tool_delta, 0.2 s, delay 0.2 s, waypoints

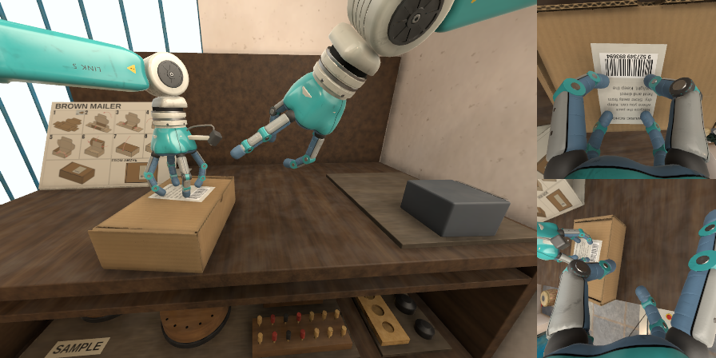R 21 67 331, -45 74 49, 51 67 -54, 40, tips 0 -26 123, 96 0 109, 0 27 123, -96 0 109. L -192 162 387, -1 100 -1, 63 0 -77, 59, tips 0 37 123, 36 0 123, 0 -36 123, -36 0 123. Base. Head -5 21. Camera 249, 0 35 94, 100 0 0

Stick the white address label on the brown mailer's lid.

R500500500500500501499t500501500i499500501m500500500r501500500 L515513490499501499501t500500500i500500500m500499500r500500500 B500500500
